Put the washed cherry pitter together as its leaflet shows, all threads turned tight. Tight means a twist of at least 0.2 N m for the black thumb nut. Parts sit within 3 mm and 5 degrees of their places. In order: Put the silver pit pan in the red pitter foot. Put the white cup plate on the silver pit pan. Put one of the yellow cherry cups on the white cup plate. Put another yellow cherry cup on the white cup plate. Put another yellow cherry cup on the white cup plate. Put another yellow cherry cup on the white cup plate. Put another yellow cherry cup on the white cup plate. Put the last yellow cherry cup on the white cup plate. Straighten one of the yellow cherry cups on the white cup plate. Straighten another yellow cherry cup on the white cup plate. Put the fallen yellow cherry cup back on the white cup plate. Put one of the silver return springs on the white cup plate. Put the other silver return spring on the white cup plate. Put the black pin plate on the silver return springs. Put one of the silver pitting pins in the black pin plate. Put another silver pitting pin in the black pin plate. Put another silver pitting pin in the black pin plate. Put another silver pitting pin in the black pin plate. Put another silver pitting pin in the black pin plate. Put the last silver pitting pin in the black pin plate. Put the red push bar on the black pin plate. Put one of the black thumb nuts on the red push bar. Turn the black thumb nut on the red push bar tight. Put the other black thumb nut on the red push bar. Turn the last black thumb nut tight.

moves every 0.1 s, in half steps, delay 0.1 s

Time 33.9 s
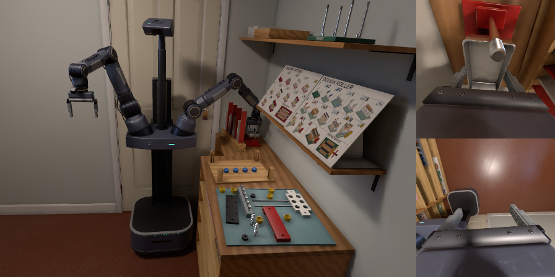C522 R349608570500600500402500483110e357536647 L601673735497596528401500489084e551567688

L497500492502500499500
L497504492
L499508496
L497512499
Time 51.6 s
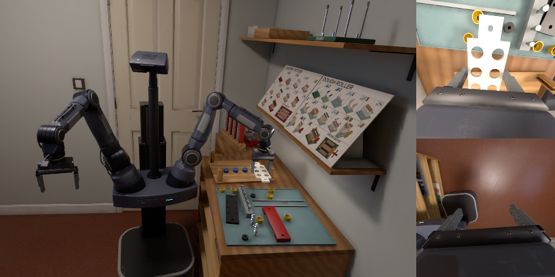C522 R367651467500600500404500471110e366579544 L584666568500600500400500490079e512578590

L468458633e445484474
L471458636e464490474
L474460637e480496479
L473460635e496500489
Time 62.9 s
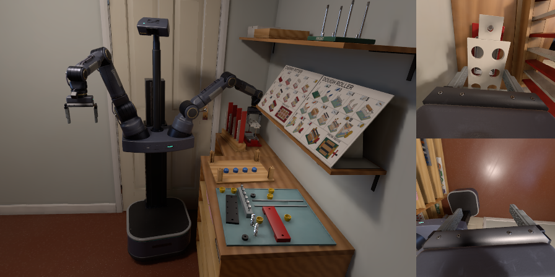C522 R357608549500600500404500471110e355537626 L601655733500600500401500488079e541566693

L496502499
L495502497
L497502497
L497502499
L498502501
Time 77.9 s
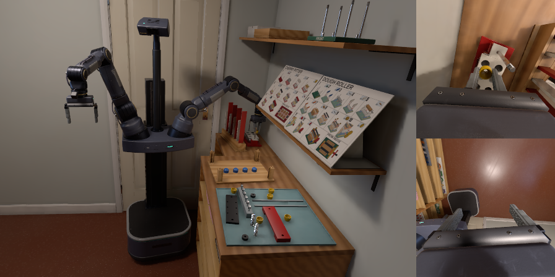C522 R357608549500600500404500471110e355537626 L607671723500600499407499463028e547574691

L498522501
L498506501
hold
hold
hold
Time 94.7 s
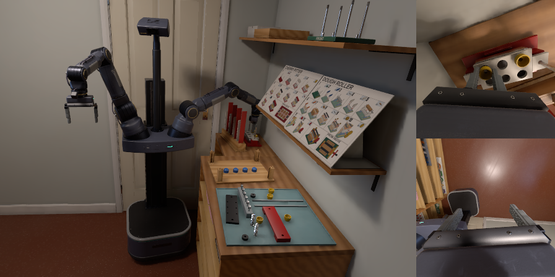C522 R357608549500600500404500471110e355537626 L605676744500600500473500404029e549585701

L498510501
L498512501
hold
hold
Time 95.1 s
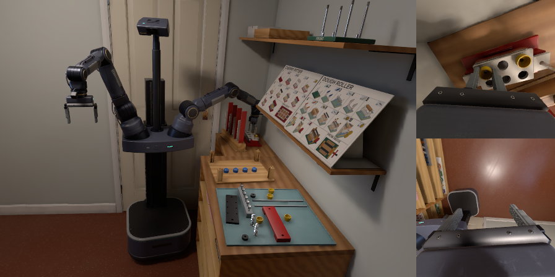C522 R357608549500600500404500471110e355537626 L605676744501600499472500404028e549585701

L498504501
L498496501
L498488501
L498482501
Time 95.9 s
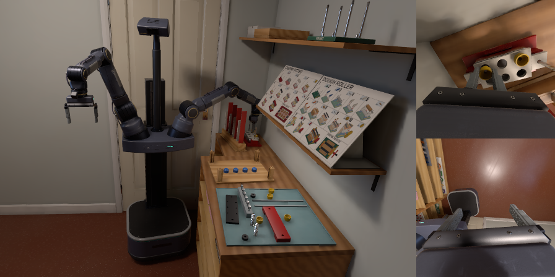C522 R357608549500600500404500471110e355537626 L605674744501600500473500404028e548584701

L498502501501500504500
L498506501503500508500
L500510500
L500514500
L497514499
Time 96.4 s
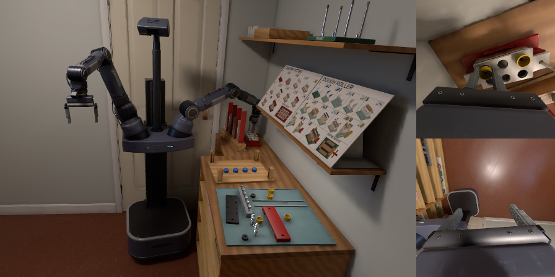C522 R357608549500600500404500471110e355537626 L606676745497600501473500404028e550587701

L497510499500500500500
hold
L500500500
hold
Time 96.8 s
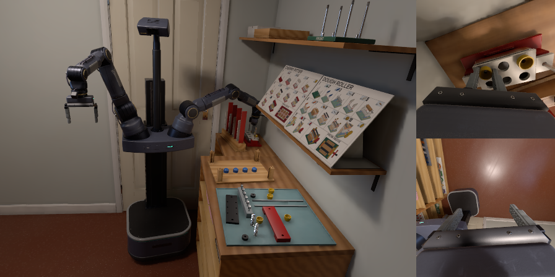C522 R357608549500600500404500471110e355537626 L605678744497600501473500404028e550588701

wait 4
L498500501
hold
hold
L498500501500500500510
L498500501500500500509
hold
hold
hold
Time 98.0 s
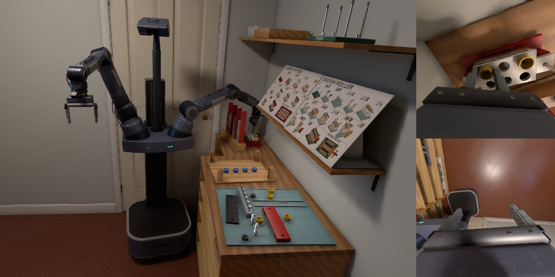C522 R357608549500600500404500471110e355537626 L605678745497600501473500404038e550588701

hold
L497490499
L497470499
L499436498
L497400499
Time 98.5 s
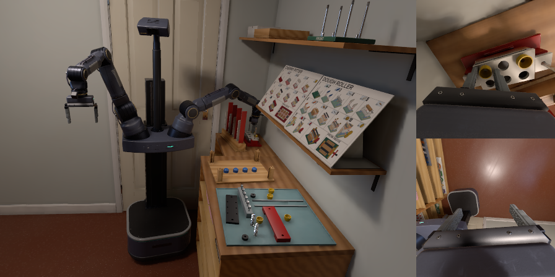C522 R357608549500600500404500471110e355537626 L605674744497600501473500404037e549585700

L494372489500500500505
L486366475
L479370456
L471376438
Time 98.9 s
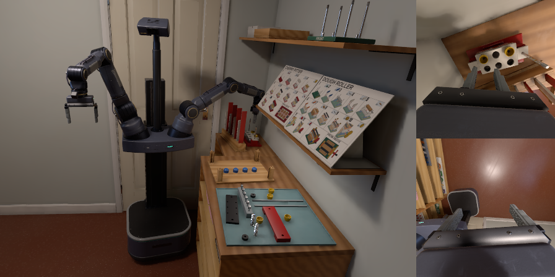C522 R357608549500600500404500471110e355537626 L604652742497600501473500404037e545574697

L464386421
L457396409
L455410401
L452420392
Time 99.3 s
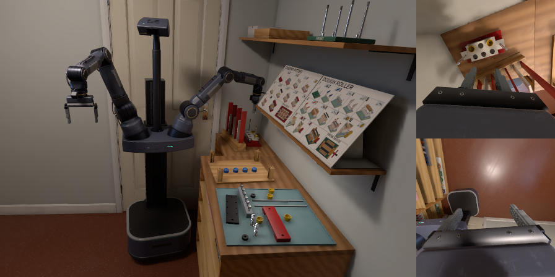C522 R357608549500600500404500471110e355537626 L596625724497600501473500404042e530551682

L451434383497500499500
L450450380496502495500
L450468373497504491500
L451484371496504489500
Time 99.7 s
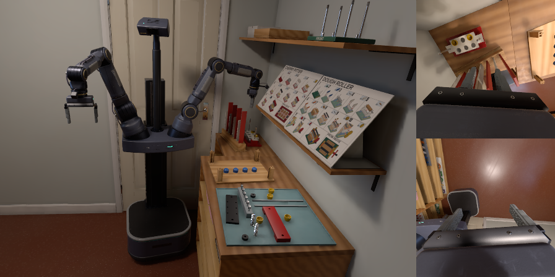C522 R357608549500600500404500471110e355537626 L586613699500600500472500404042e510538674

L451494364494504489500
L455502363494504489500
L463510367496504489500
L472518364497504491500
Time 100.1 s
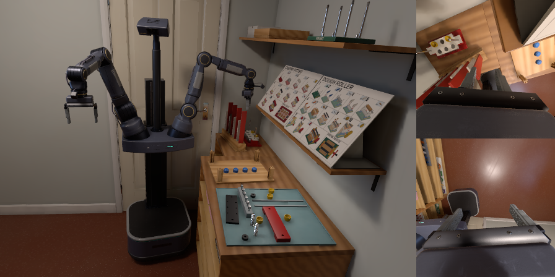C522 R357608549500600500404500471110e355537626 L576612671509600498469500405042e494534675

L485528364495504491500
L498536366495504491500
L509546367495504491500
L519552372496502493500
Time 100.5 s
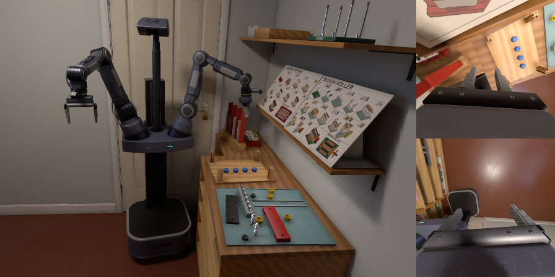C522 R357608549500600500404500471110e355537626 L573617645515599495466501406042e496534676

L530558374496502493500
L538560378496502493500e606540471
L539562382496502493500
L542564383496502495500
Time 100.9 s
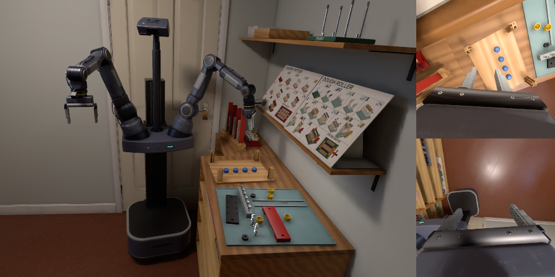C522 R357608549500600500404500471110e355537626 L579631615520598493464500407042e520543669

L541564381496502495500
L542564383497502492500
L542564383497502492500
L542564383497502492500
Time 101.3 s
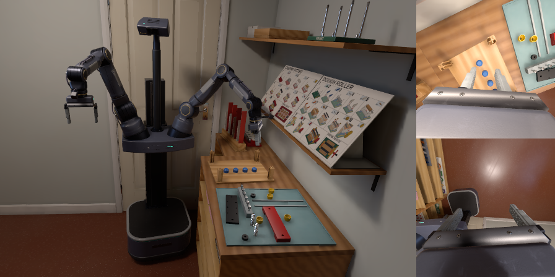C522 R357608549500600500404500471110e355537626 L587643593523597491463500407042e534553658

L542564385497502492500e548586408
L542564383497502492500
L542566385497502492500
L540564392497502491500
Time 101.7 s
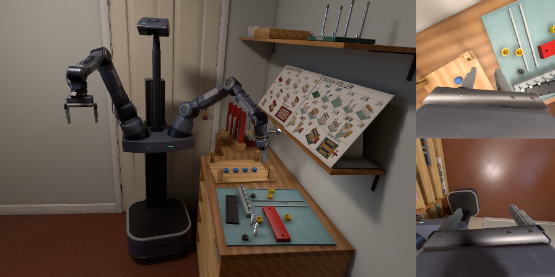C522 R357608549500600500404500471110e355537627 L595656567527596489462500408042e544571638

L534568413497502492500
L526574439
L517572467
L509560489
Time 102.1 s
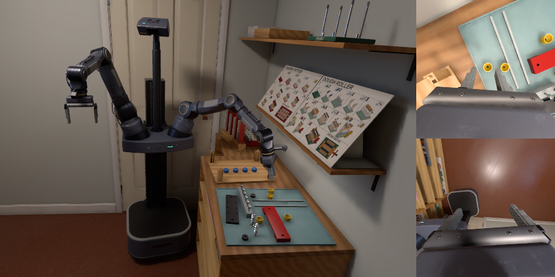C522 R357608549500600500404500471110e355537627 L601673546530594487460500408042e545595618

L506538498
L503516501499500498500
L501502504
hold
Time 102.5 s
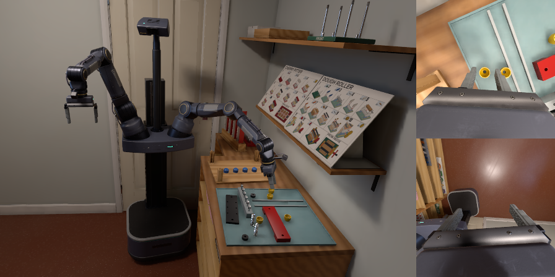C522 R357608549500600500404500471110e355537627 L602680545531594487460500408042e545599616

hold
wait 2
L499496504
hold
hold
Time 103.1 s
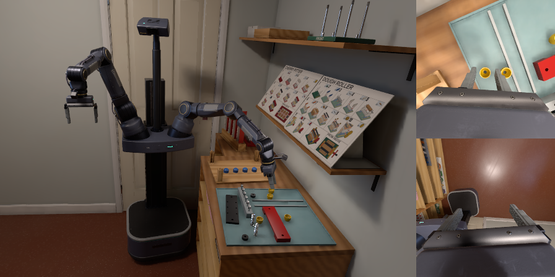C522 R357608549500600500404500471110e355537627 L602680546531594487460500408042e545598617

hold
L498514501
L498530501
L498538501
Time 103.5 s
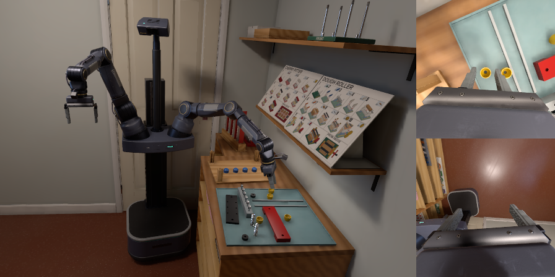C522 R357608549500600500404500471110e355537627 L602682546531594487460500408042e545600616

L499534503500500500478
L499520503
L499508503
hold
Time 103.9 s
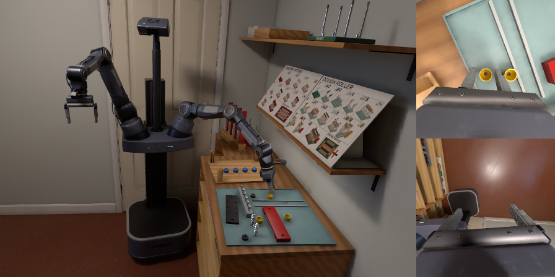C522 R357608549500600500404500471110e355537627 L602688546531594487460500408035e545603615

hold
hold
hold
L498480501
L499458503
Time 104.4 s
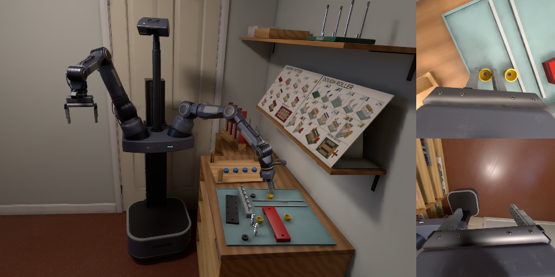C522 R357608549500600500404500471110e355537627 L602688546531594487460500408029e545603615

L497420509e504452524
L494394519e501428534
L489382544500496500500e498404551
L480388568500490500500
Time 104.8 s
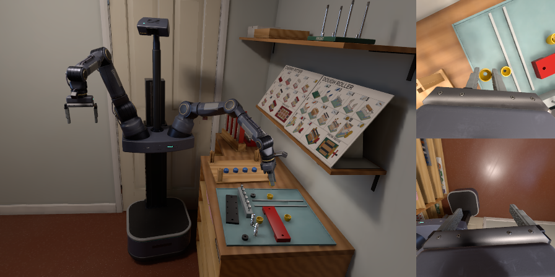C522 R357608549500600500404500471110e355537627 L602671548532594486460500408029e546588623

L474408595500476500500
L470424613501462502500
L467436624501460502500
L467442629501462502500
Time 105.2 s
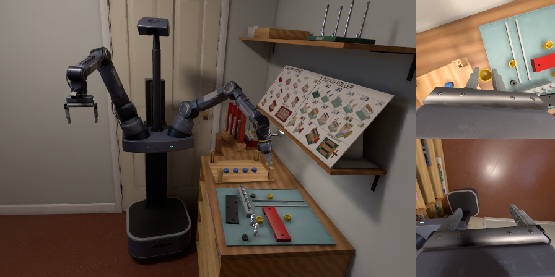C522 R357608549500600500404500471110e355537627 L596652568534594492479500402029e540565639

L467444629501466502500e457424581
L468446626501466502500e452434579
L467444629501466502500e443438578
L464444628501466502500
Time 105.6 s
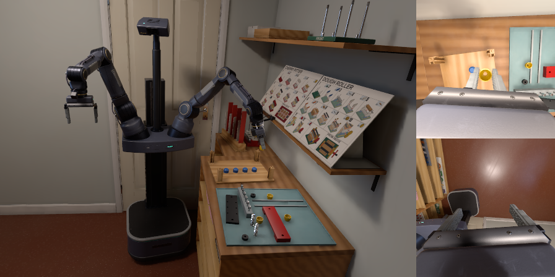C522 R357608549500600500404500471110e355537627 L590640595534594501504499400029e529549656

L466444627500466500500
L466444627502466499500
L465444625503468501500
L466444627501466502500
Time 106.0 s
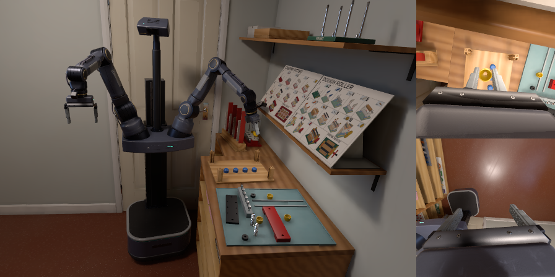C522 R357608549500600500404500471110e355537626 L583629621533594509527500404029e513539670

L466444627501466502500
L466444627501468502500
L466444627501466502500
L469446630500464500500
